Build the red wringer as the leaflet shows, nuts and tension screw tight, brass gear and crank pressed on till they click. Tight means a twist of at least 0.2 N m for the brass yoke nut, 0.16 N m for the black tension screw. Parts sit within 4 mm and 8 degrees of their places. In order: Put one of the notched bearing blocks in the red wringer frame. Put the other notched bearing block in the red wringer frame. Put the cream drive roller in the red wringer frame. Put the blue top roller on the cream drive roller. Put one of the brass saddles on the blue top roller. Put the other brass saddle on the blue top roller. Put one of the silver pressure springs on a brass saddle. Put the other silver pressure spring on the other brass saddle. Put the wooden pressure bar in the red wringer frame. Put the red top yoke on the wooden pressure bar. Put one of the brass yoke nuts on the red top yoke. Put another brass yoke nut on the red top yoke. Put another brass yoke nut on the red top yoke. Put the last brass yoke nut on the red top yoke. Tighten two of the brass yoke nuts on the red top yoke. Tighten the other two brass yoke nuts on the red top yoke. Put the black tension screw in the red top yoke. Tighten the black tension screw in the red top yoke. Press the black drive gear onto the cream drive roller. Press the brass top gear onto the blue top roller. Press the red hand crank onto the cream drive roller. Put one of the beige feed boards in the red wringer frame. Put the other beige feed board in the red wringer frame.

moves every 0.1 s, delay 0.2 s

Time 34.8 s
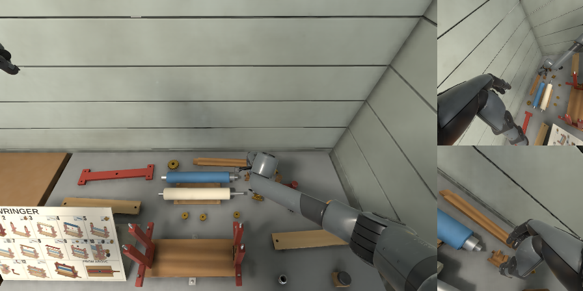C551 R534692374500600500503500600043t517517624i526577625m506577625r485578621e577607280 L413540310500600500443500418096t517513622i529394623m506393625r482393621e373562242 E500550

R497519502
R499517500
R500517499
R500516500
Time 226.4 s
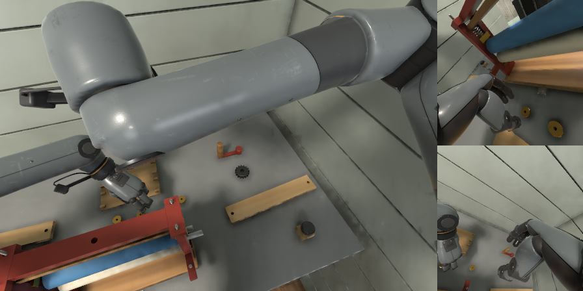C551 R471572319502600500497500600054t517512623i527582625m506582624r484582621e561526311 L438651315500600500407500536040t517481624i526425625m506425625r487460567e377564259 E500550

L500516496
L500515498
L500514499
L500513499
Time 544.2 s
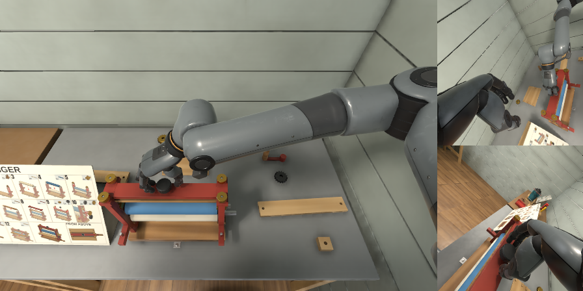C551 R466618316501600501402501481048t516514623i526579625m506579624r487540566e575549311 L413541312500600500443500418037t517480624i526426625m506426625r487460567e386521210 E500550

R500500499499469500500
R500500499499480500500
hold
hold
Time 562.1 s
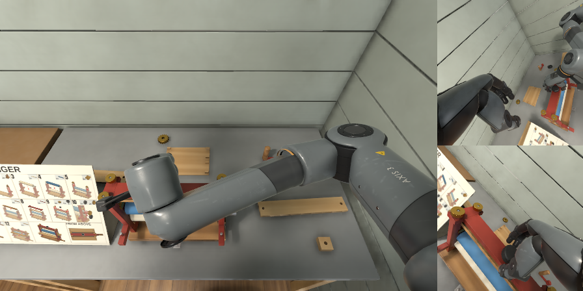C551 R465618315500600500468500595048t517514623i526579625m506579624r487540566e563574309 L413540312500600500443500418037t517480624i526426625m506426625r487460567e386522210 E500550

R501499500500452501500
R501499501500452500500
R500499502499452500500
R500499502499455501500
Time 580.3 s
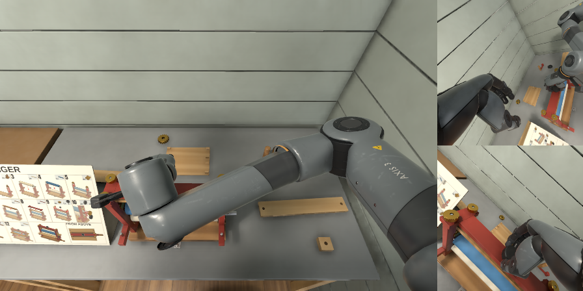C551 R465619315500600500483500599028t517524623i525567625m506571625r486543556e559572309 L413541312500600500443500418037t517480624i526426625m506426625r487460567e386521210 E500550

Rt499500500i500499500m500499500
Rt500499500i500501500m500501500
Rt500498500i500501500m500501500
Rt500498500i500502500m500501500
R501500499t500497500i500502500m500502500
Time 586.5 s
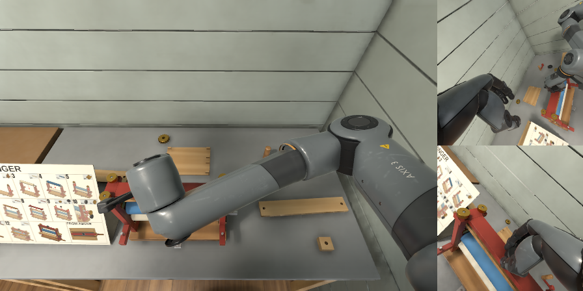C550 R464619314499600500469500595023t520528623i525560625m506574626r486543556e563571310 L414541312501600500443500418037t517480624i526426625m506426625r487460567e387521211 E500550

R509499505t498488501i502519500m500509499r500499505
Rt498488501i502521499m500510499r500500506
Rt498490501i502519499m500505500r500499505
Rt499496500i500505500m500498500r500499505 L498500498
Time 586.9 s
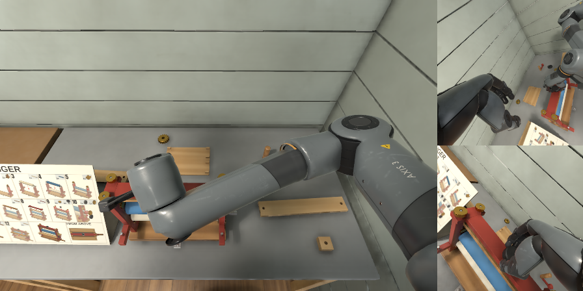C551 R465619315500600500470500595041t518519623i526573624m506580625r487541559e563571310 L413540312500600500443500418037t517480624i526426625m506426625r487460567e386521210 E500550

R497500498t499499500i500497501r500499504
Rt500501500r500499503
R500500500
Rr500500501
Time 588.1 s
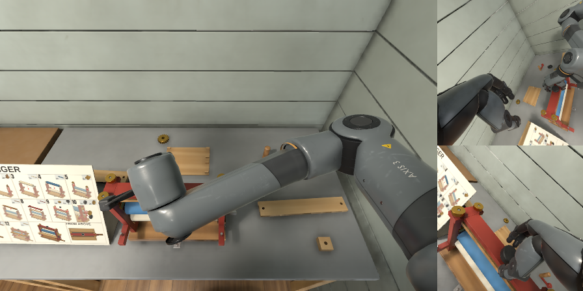C551 R465617315500600500470500595051t517513623i527580625m506580625r487540567e563570310 L413540312500600500443500418037t517480624i526426625m506426625r487460567e386521210 E500550

R516494523500494500500
R523511534500492500500e535495494
R527521539500491500500e538497491
R528523540500490500500e534498490
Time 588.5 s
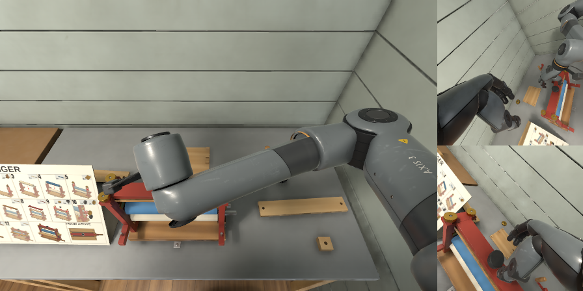C550 R469611321500600500465500594062t517508623i527586625m506586625r487540567e569567310 L413540312500600500443500418037t517480624i526426625m506426625r487460567e386521210 E500550

R528523540500490500500e529497490
R527523539500491500500
R527524538500491500500
R528524537500490501500
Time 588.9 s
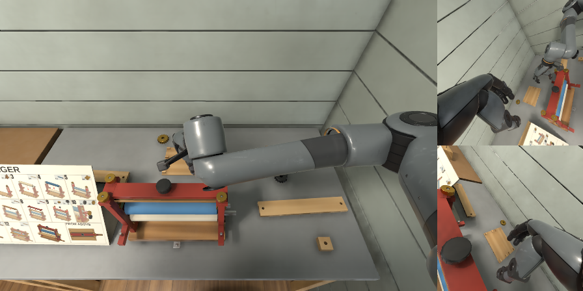C551 R482622340501600500450500587062t517507623i527586625m506586625r487540567e585566305 L413540312500600500443500418037t517480624i526426625m506426625r487460567e386521210 E500550

R531523535500490501500
R534524532500490500500
R537525528500490500500e513493494
R539525524500490500500e512493494
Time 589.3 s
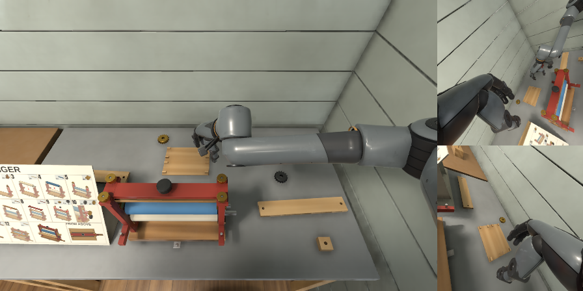C551 R495632356500600500438501578062t517507623i527586625m506586625r487540567e592565302 L413540312500600500443500418037t517480624i526426625m506426625r487460567e386521210 E500550

R542524519501490500500e512492494
R544524514501490500500
R545524509500490500500
R546524505500490500500
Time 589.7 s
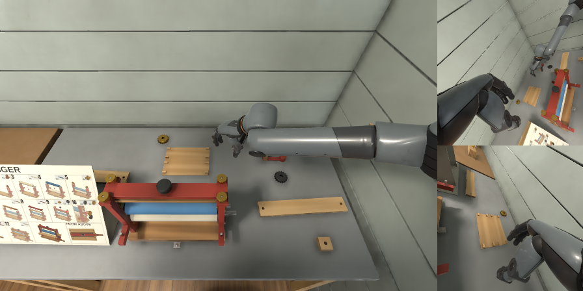C551 R512644366501600500426500567062t517507623i527586625m506586625r487540567e597561299 L413541312500600500443500418037t517480624i526426625m506426625r487460567e386521210 E500550

R547523501500490500500
R548522499500491500500
R548522497500491499500
R547523496499490499500
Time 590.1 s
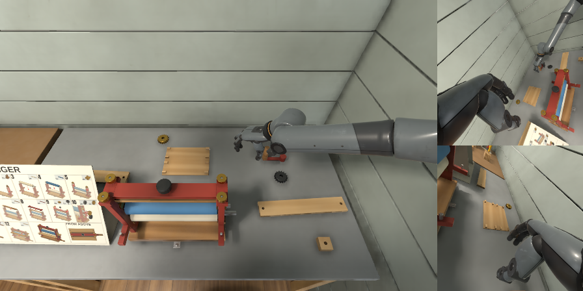C551 R533654368500600500417500556062t517507623i527586625m506586625r487540567e601558297 L413540312500600500443500418037t517480624i526426625m506426625r487460567e386521210 E500550

R546523496499490500500
R545521496500491500500
R539518496500492500500
R531515497499493500500
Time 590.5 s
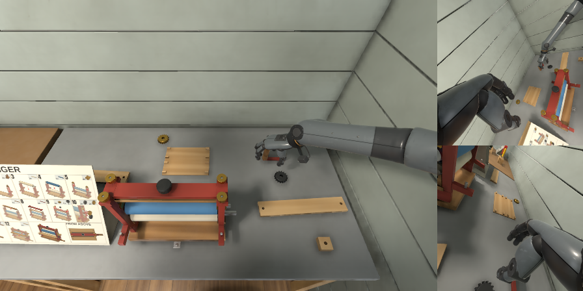C551 R553664367500600500410500544062t517507623i527586625m506586625r487540567e606568290 L413540312500600500443500418037t517480624i526426625m506426625r487460567e386521210 E500550

R522512498500495499500
R515508499500496499500 L499500500
R509504500
hold
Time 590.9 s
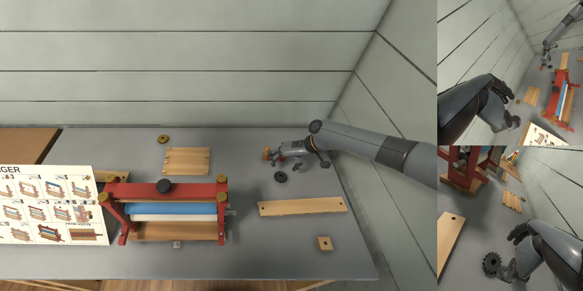C551 R566670366500600500406500535062t517507623i527586625m506586625r487540567e605574288 L413540312500600500443500418037t517480624i526426625m506426625r487460567e386521210 E500550

hold
hold
hold
hold
hold
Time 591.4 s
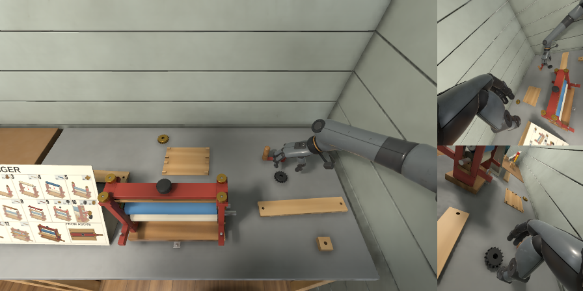C551 R567671366500600500406500534062t517507623i527586625m506586625r487540567e605574288 L413540312500600500443500418037t517480624i526426625m506426625r487460567e386521210 E500550

R500499501
hold
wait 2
R498506498e498500502
R496512497
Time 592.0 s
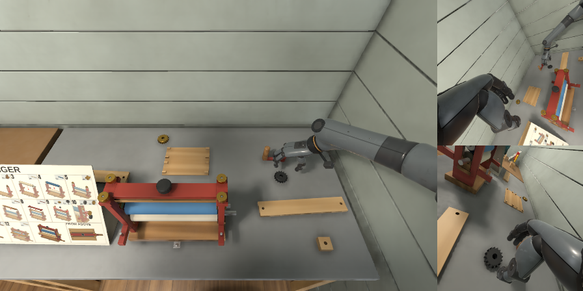C551 R567671366500600500406500534062t517507623i527586625m506586625r487540567e605574289 L413540312500600500443500418037t517480624i526426625m506426625r487460567e386521210 E500550

R496517497
R496521497
R496520497
R497517498
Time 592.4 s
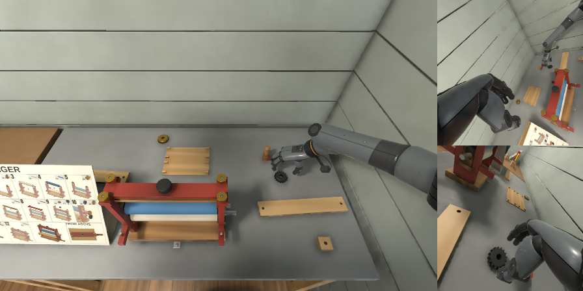C551 R566676365500600500406500534062t517507623i527586625m506586625r487540567e603576289 L413540312500600500443500418037t517480624i526426625m506426625r487460567e386521210 E500550

R499515499
R499514499
R500513499
R500511500
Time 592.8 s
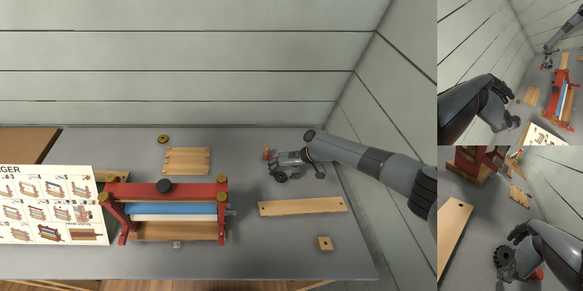C551 R565684364500600500406500534062t517507623i527586625m506586625r487540567e598582290 L413540312500600500443500418037t517480624i526426625m506426625r487460567e386521210 E500550

R500506500
hold
hold
Rt500504500i500497500m500497500
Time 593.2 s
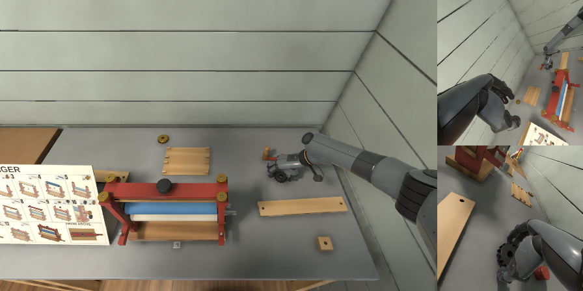C550 R565687365500600500406500534062t517507623i527586625m506586624r487540567e595585290 L413540312500600500443500418037t517480624i526426625m506426625r487460567e386521210 E500550

Rt500510500i499491500m500492500
Rt500513500i499488500m500488500
Rt500512500i499488500m500488500
Rt500506500i499488500m500488500
Rt500496500i499488500m500495501
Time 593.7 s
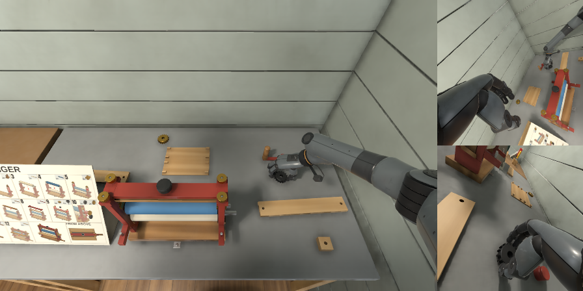C551 R564687365500600500406500534045t517516624i526579625m506577624r487540567e595585290 L413540312500600500443500418037t517480624i526426625m506426625r487460567e386521210 E500550

Rt500499500i499494500m500499500
Rt501515497i500497499m500495498r500500499
Rt503533492i499492497m500489495r500500497
Rt504541486i499486495m500483493
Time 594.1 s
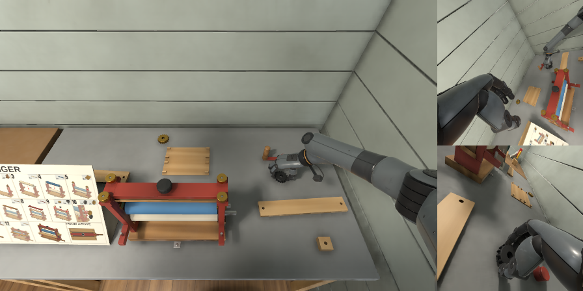C550 R564687365500600500406499534040t517515624i526570625m506572625r487540567e595585290 L413540312500600500443500418037t517480624i526426625m506426625r487460567e386521210 E500550

Rt504537487i499483495r500500497
Rt504537487i498480495m500479493r500500497
hold
R501497500r500500497
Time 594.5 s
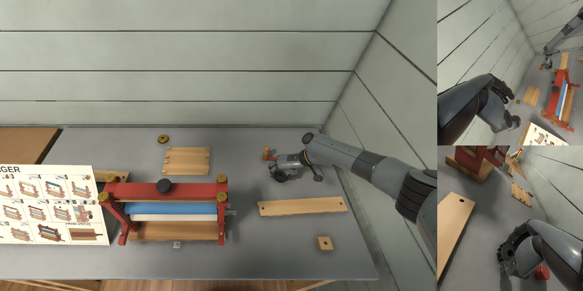C551 R564687365500600500406499534036t517521623i526572624m506573624r487541563e595585290 L413540312500600500443500418037t517480624i526426625m506426625r487460567e386521210 E500550

R501492500
R500487500r500500497e509487501
R500484500
R500481500
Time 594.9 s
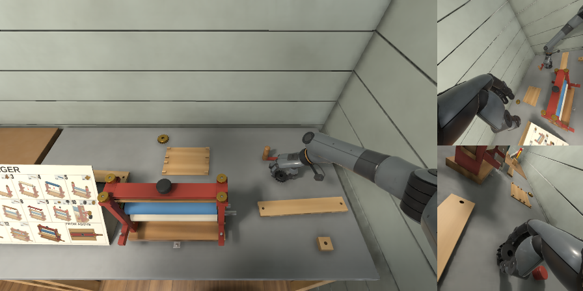C551 R565685364500600500406500534035t517520623i526572625m506573625r487541560e597582290 L413540312500600500443500418037t517480624i526426625m506426625r487460567e386521210 E500550

R499480500r500501498
R500483500
R500488500
R500493500r500501499
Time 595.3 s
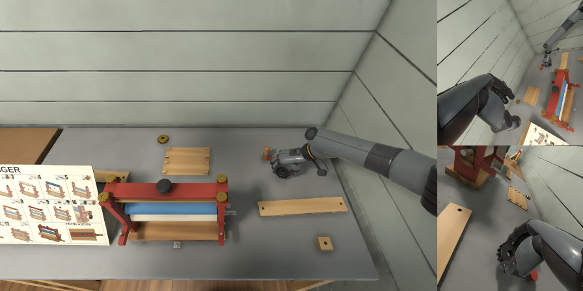C551 R565677364500600500406500534035t517520623i526572625m506573625r487541557e602577289 L413541312500600500443500418037t517480624i526426625m506426625r487460567e386521210 E500550

hold
hold
hold
R498499498499501502500
R496498495497503505500
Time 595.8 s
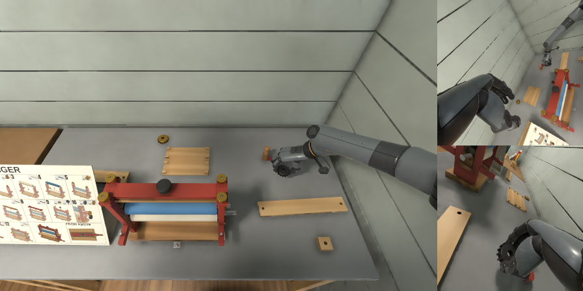C551 R565675364500600500406500534035t517520623i526572625m506573625r486542556e603576289 L413540312500600500443500418037t517480624i526426625m506426625r487460567e386521210 E500550

R494498492496504507500
R492497489495505509500
R489496487493506511500
R488497485492507513500
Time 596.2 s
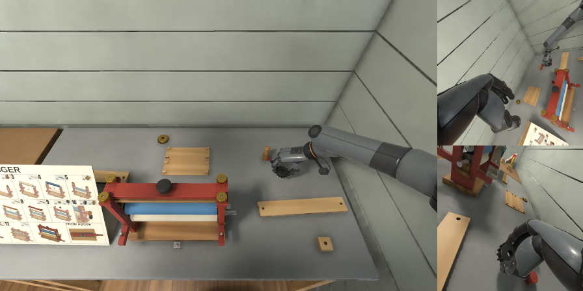C551 R563675362494600496407496537035t517520623i526572625m506573625r486542556e604577288 L413541312500600500443500418037t517480624i526426625m506426625r487460567e386521210 E500550

R487497484492508514500
R487497484492508515500
R487496484491508515500
R487497483491508514500
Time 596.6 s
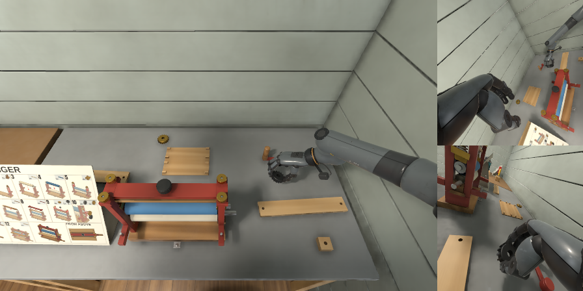C551 R556673355471595486415482550035t517520623i526572625m506573625r486542556e606581282 L413541312500600500443500418037t517480624i526426625m506426625r487460567e386521210 E500550

R486497483492508514500e504514483
R486498483492508514500e502520479
R486498483491508515500e499523476
R486498483491508515500e498521477
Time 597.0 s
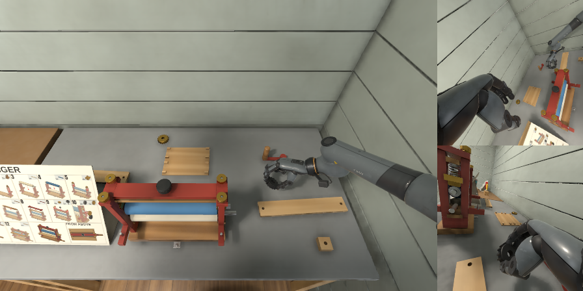C551 R550672348452585480425473561035t516520623i526572625m506573625r486542556e607585277 L413540312500600500443500418037t517480624i526426625m506426625r487460567e386521210 E500550

R486498482492508514500e498519477
R486498483492508514500e496520474
R487498483491508515500e493522473
R486498482491508515500e491522472
